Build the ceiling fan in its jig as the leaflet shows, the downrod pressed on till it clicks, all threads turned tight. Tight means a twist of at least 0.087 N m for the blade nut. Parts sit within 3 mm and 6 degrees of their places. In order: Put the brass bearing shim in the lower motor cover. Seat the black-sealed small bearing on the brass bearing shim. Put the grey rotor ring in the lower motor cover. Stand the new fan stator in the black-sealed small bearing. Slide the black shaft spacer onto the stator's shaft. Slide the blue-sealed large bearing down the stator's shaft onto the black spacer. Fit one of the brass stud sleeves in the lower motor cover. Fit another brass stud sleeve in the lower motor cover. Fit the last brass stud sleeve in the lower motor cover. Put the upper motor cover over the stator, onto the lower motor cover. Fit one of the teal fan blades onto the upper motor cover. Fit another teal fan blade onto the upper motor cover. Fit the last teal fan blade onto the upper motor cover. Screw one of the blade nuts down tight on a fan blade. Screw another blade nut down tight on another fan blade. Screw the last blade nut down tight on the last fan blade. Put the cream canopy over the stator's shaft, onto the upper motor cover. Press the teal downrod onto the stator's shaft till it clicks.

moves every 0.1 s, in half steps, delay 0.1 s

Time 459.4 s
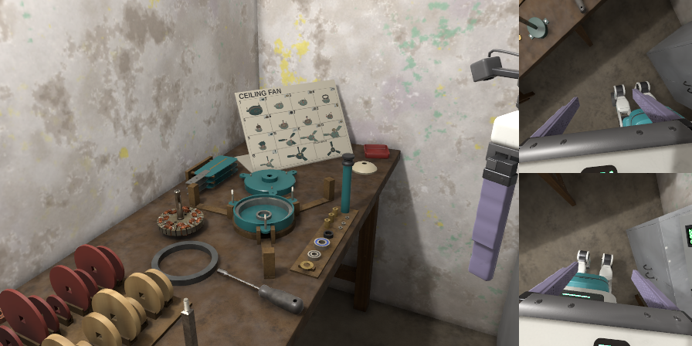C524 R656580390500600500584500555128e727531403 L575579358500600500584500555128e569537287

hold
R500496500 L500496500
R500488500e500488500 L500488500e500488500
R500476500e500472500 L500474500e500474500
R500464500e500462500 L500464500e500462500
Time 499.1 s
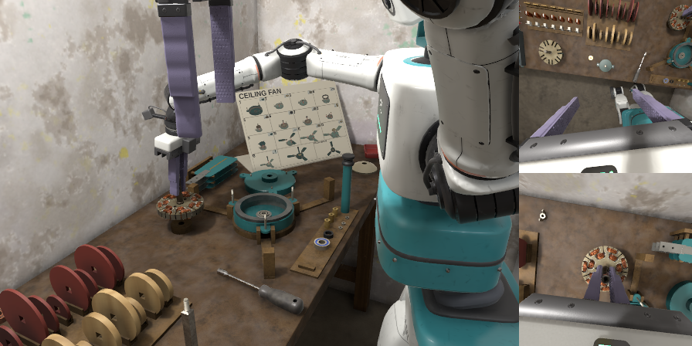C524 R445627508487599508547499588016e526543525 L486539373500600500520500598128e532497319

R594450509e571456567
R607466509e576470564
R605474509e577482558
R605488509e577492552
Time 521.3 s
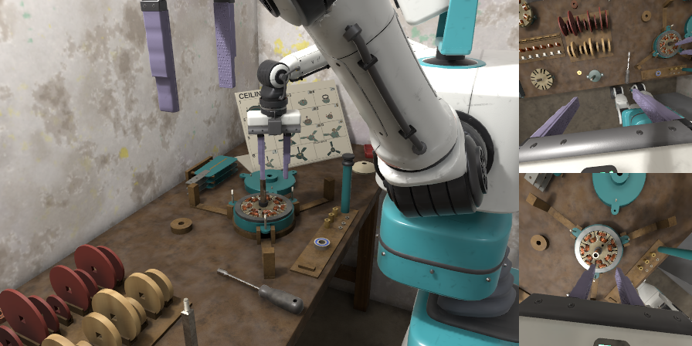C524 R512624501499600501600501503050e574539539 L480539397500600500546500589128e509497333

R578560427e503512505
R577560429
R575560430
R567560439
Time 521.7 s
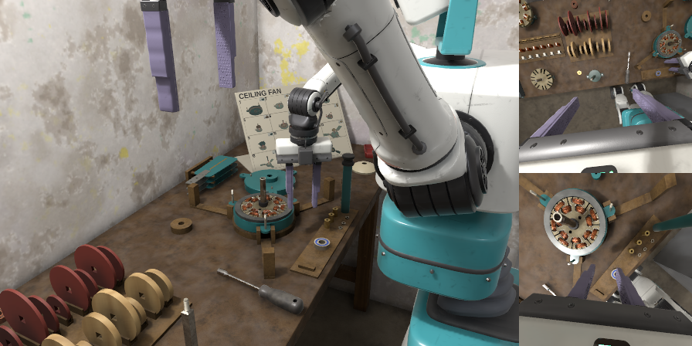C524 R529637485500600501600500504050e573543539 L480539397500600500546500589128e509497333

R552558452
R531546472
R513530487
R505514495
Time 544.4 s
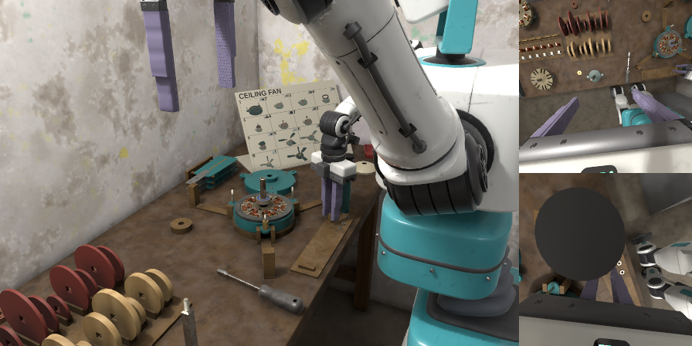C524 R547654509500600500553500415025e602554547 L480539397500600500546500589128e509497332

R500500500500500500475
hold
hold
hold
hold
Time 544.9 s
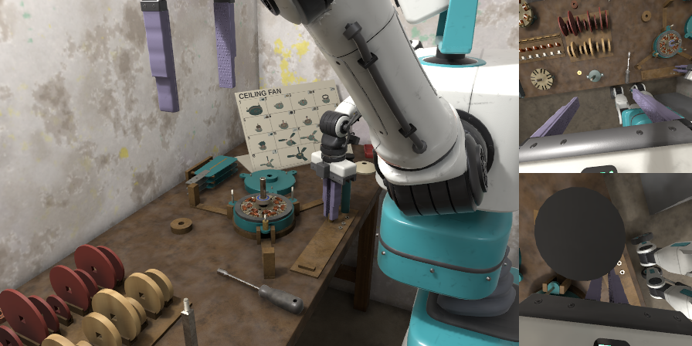C524 R547654509500600500553500415013e602554547 L480539397500600500546500589128e509497332

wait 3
R500490500
R500474500
R498450502500502500500
R489432502500504500500
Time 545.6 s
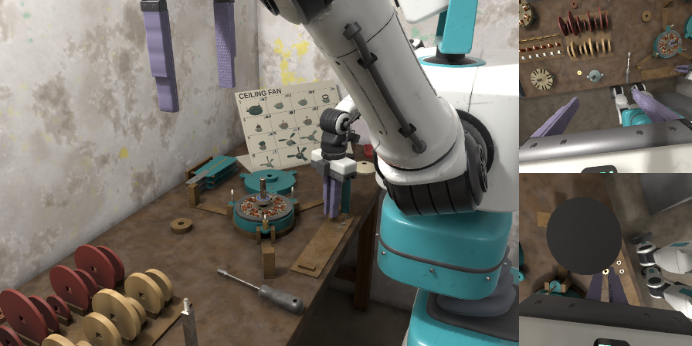C524 R547650509500600500553500415013e604553548 L480539397500600500546500589128e509497332

R470426506500512500500
R448426511500522500500
R427430515500532500500e450464493
R412434519500538500500
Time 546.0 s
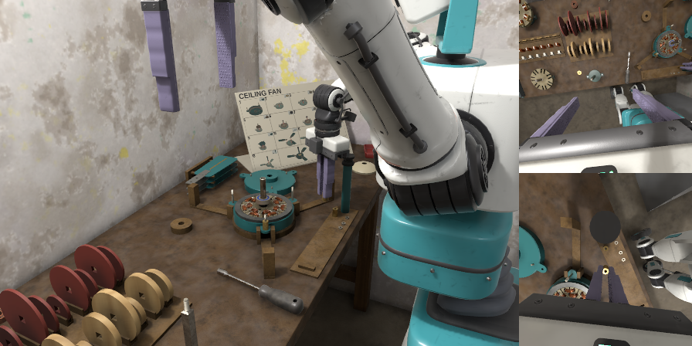C524 R536631511500600500538500408013e599546547 L480539397500600500546500589128e509497332

R403434520500540500500
R403438520500542500500
R403454522500544500500
R399472523502544502500
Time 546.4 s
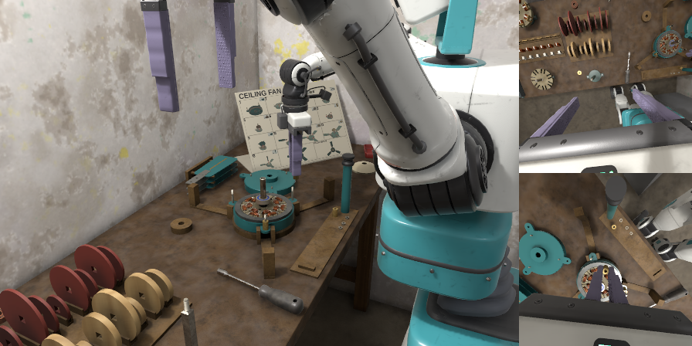C524 R517619515501600499511499401013e583540543 L480539397500600500546500589128e509497332

R392494523502546502500e418494465
R390510523502548502500e409504457
R392522523502546502500e410514452
R399530523502544502500
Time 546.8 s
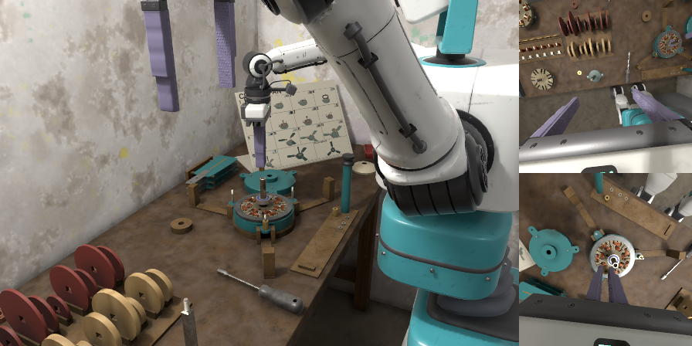C524 R493618520501600499475499403013e563541533 L480539397500600500546500589128e509497332

R422540520502534502500
R448546515503522503500
R475542509
R493532505502502500500
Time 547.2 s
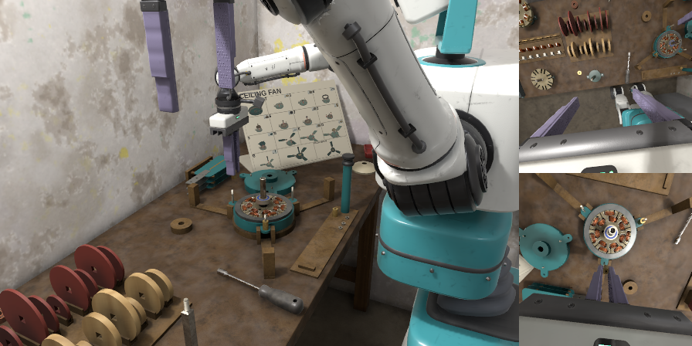C524 R478627523500600500454500411013e552548525 L480539397500600500546500589128e509497332

R500518502
hold
hold
hold
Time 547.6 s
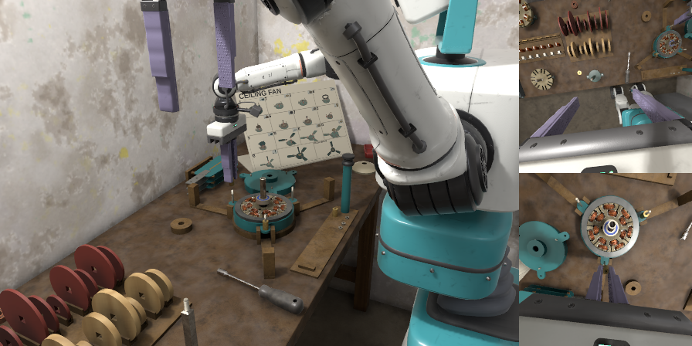C524 R478630523500600500454500411013e551549525 L480539397500600500546500589128e509497332

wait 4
R502504502
R501508504
R499516504
R498522502
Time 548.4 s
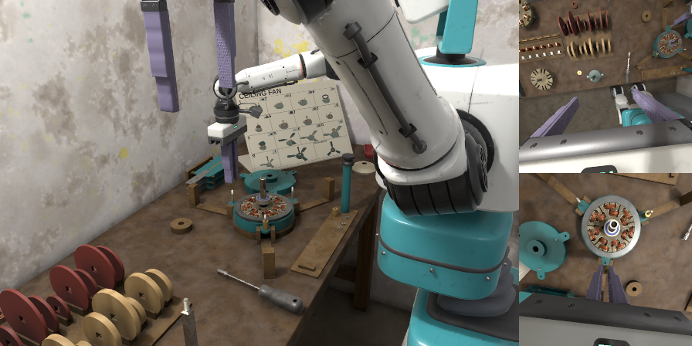C524 R478632524501600500454500411013e551550525 L480539397500600500546500589128e509497332

R500520502
R500514502
hold
hold
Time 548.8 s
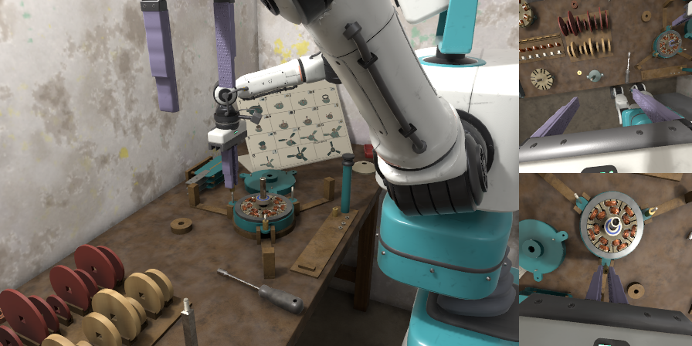C524 R478635524500600500454500411013e551552524 L480539397500600500546500589128e509497332

hold
R500510500
R500522500
R500534500
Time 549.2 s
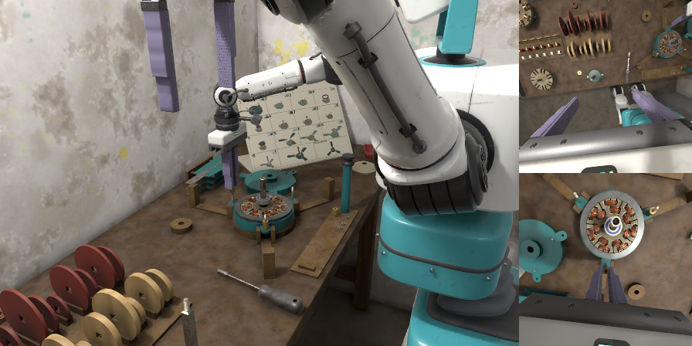C524 R478638524500600500454500411013e551553524 L480539397500600500546500589128e509497332

R500542500
R500552500
R500552500
hold
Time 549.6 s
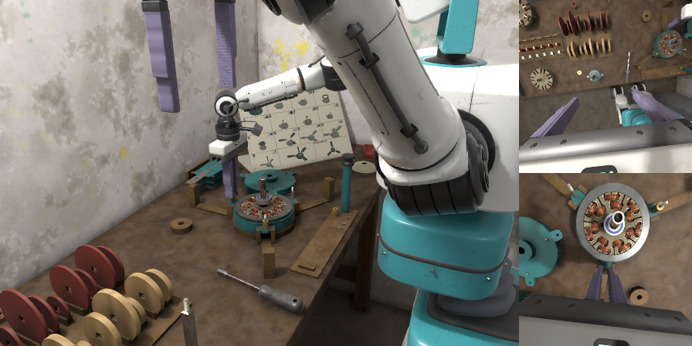C524 R478645524501600500454500411013e550557523 L480539397500600500546500589128e509497332

R502498498
hold
R500500500500500500500
R500500500500500500512
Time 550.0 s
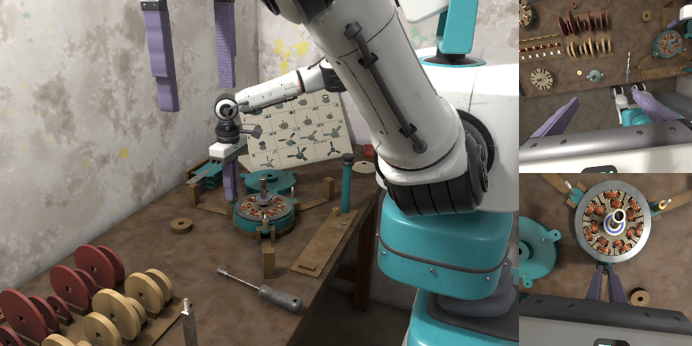C524 R478645524500600500454500411013e550557523 L480539397500600500546500589128e509497332

hold
hold
hold
hold
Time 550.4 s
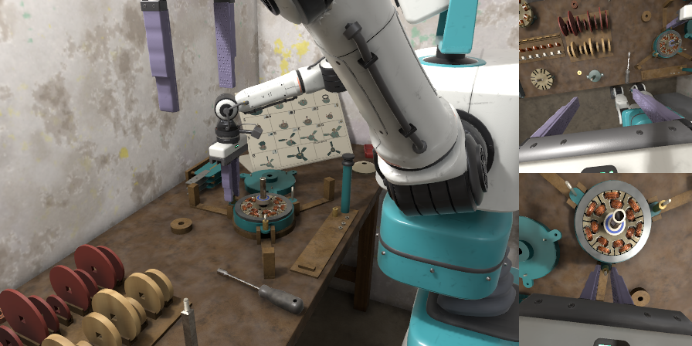C524 R478645524500600500454500411025e550557523 L480539397500600500546500589128e509497332

hold
R500488500
R502474500
R504452499500498500500
R511436498498494500500
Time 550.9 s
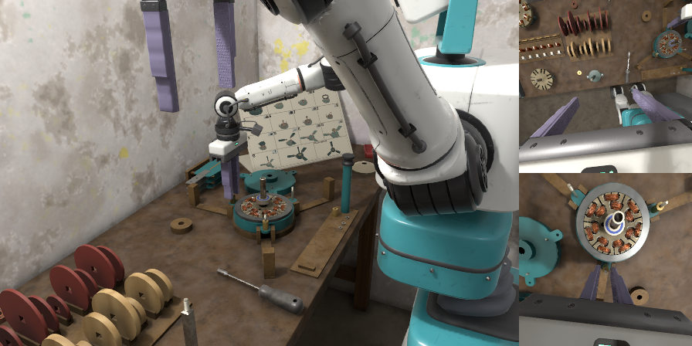C524 R478641524500600500454500411025e551554525 L480539397500600500546500589128e509497332

R533430499497480495500
R557432500498466491500
R582442500498452489500
R601456498497442487500
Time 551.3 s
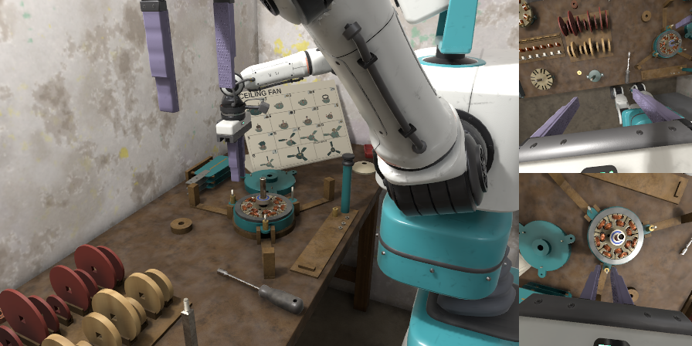C524 R487626524504600499472501404025e560545532 L480539397500600500546500589128e509497332

R610476494497444487500
R609496487499450487500e568486535
R609520481501456488500e561490528
R610536477500462490500
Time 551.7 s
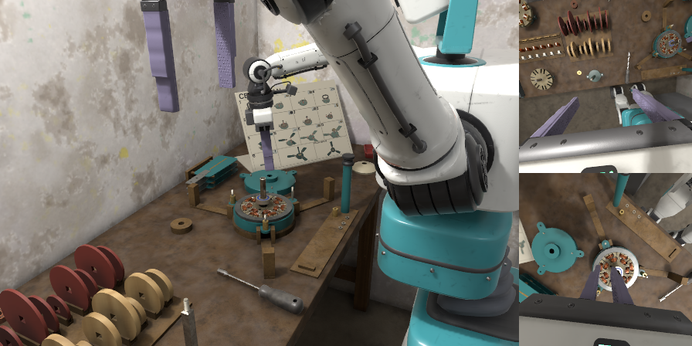C524 R511622521512599502513501401025e576541540 L480539397500600500546500589128e509497332

R608542477500466490500
R608544477502466490500
R604546476502466492500
R597548478502470492500
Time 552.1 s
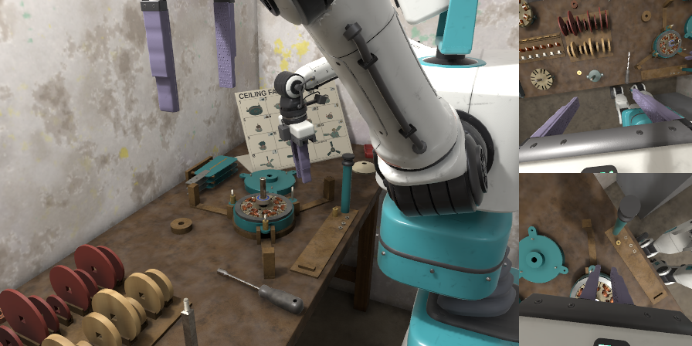C524 R535631516516598508539501408025e589545545 L480539397500600500546500589128e509497332

R577552486501478494500
R553554493501486496500
R529544498501492496500e505512503
R512530503e500504502
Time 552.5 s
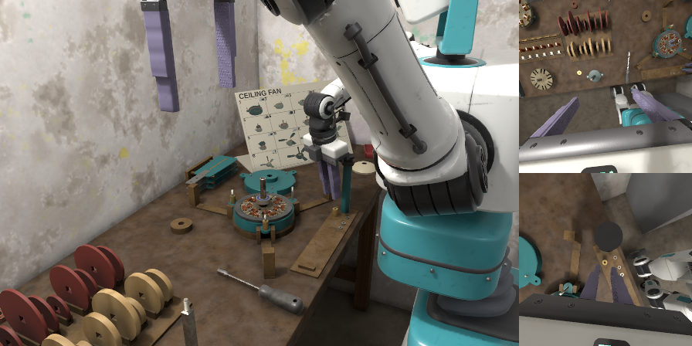C524 R550642513518598512553500415025e594549546 L480539397500600500546500589128e509497332

R502514502
hold
hold
hold
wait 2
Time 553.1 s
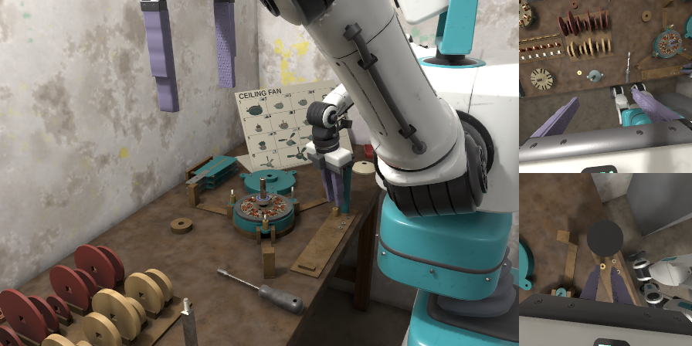C524 R551645514519597512553500415025e594550546 L480539397500600500546500589128e509497332

R498498500
hold
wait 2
R499508504
R498518508
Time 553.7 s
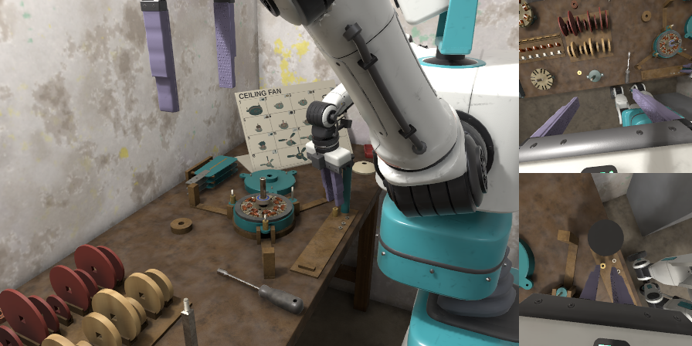C524 R550645514519598512553500415025e594550546 L480539397500600500546500589128e509497332

R498530510
R500538510
R502534509
R503522503500500502500
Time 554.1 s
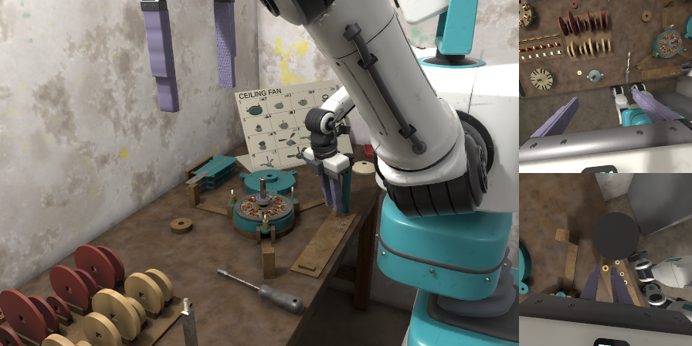C524 R550652516519597512553500415025e593553546 L480539397500600500546500589128e509497332

R504510501
hold
hold
R498500500500500500475
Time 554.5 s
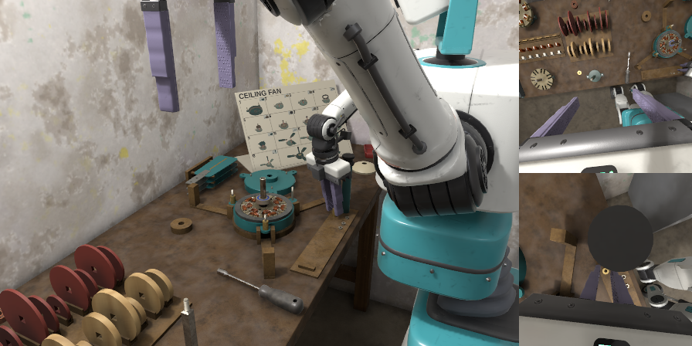C524 R551654516518598512553500415025e593554546 L480539397500600500546500589128e509497332

hold
hold
hold
hold
hold
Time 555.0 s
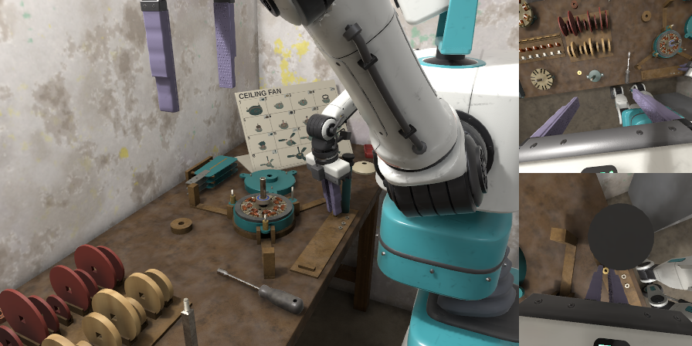C524 R551654516518598512553500415013e593554546 L480539397500600500546500589128e509497332

hold
hold
R498488500
R494474499
R484456499
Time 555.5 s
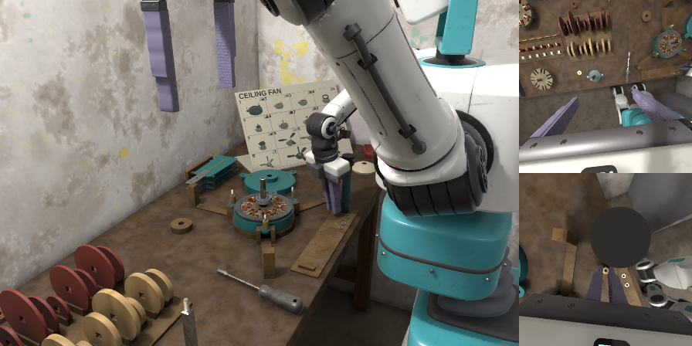C524 R550651516518598512553500415013e593553546 L480539397500600500546500589128e509497332

R471440502
R450434512e475466492
R432436522
R418438527
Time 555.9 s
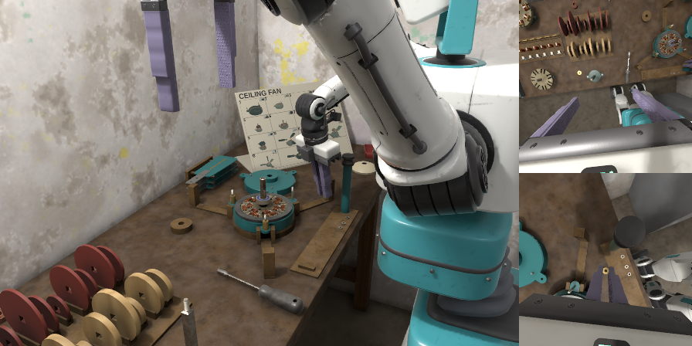C524 R539637519518598511553500415013e589546545 L480539397500600500546500589128e509497332

R413444530
R426464529
R444484522
R466500513
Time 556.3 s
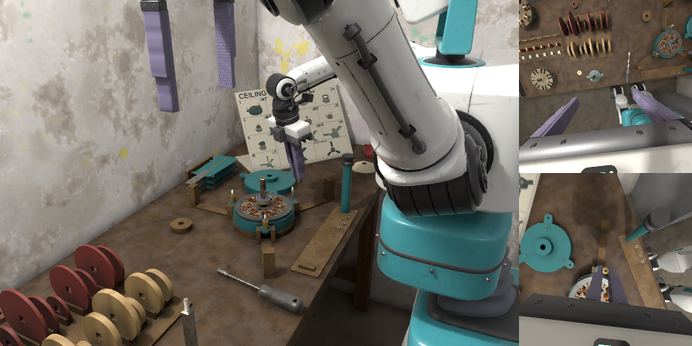C524 R523629525519598511553499415013e579544542 L480539397500600500546500589128e509497332

R485510505
R496510501
hold
hold
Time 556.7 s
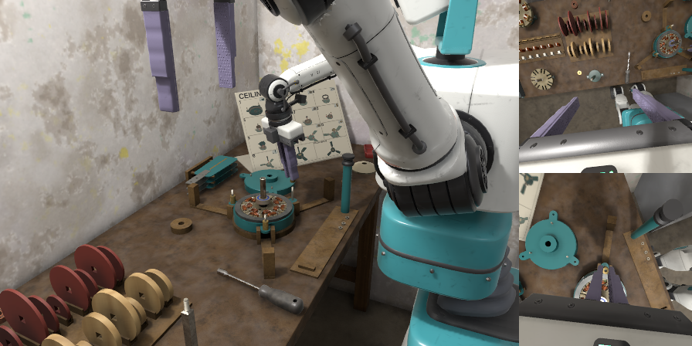C524 R521630525518598512553500415013e577544541 L480539397500600500546500589128e509497332

hold
R500504500
R500508500
R500516500
R498522500
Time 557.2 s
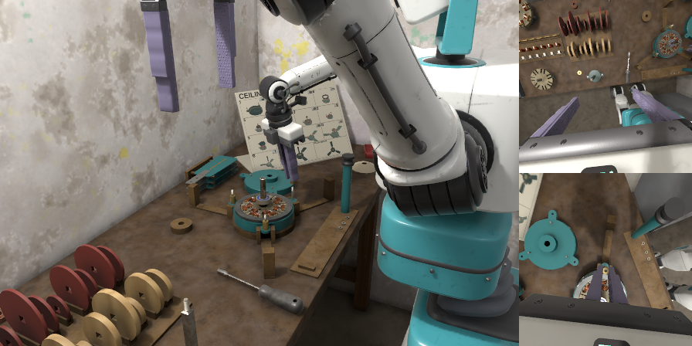C524 R521633525518598512553500415013e577545541 L480539397500600500546500589128e509497332

R498520500
R500514500
hold
hold
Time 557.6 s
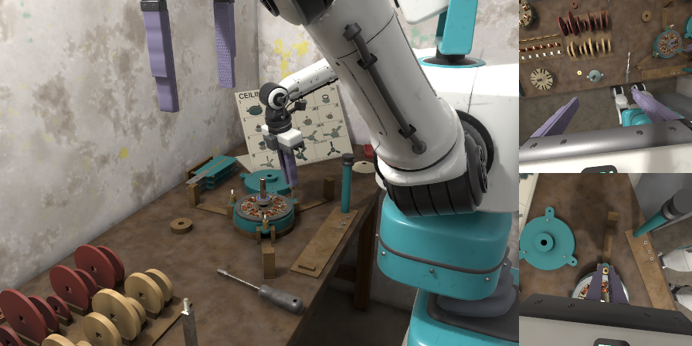C524 R521636525518598512553500415013e576547541 L480539397500600500546500589128e509497332

hold
R500510500
R500522500
R500536500e492512498
R500542500e487510495
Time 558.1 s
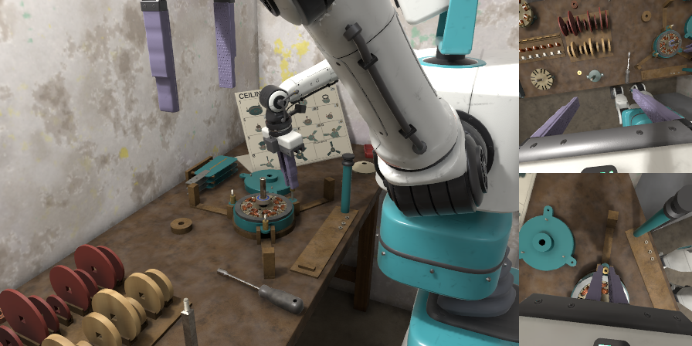C524 R521639525519598512553500415013e575548541 L480539397500600500546500589128e509496332

R500532500e491508496
R498518500e496512499
Re498504500
R500502500
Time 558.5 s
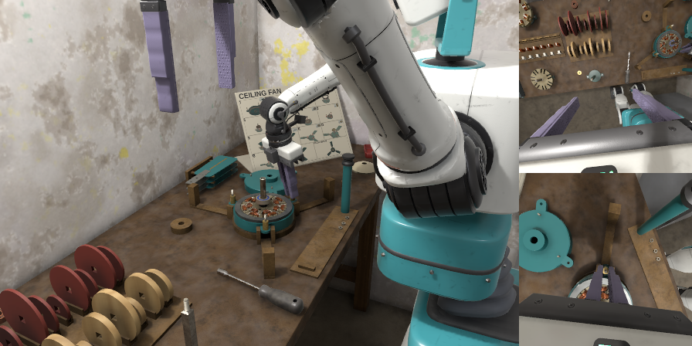C524 R521645525519598512553500415013e574550540 L480539397500600500546500589128e509497332

hold
hold
R500500500500500500512
hold
hold
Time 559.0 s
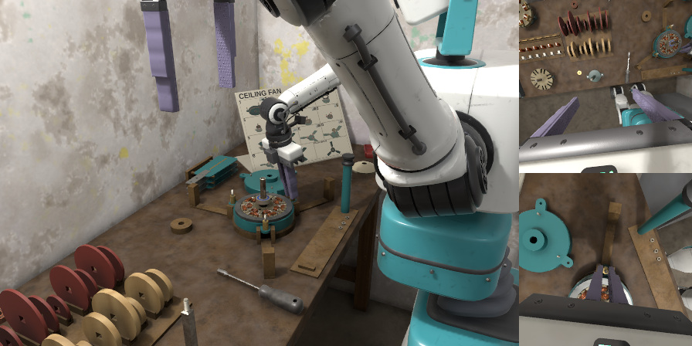C524 R521645525518598512553500415013e574550540 L480539397500600500546500589128e509497333

hold
hold
hold
R500488500
R500472502
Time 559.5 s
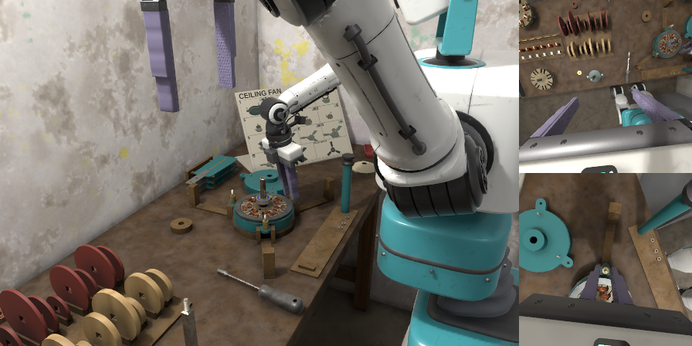C524 R521645525518598512553500415025e574550540 L480539397500600500546500589128e509497333

R499450506
R496438518498500502500
R488454544497500505500
R479478575494500507540
